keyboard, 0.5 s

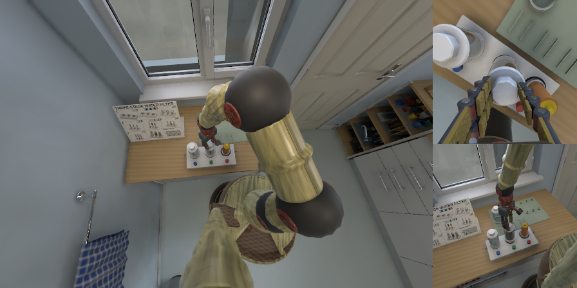R -42 846 329, 0 100 0, 73 0 68, 40. Camera 1065, 0 93 36, 100 0 0

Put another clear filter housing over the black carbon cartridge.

> d1 e63 x9
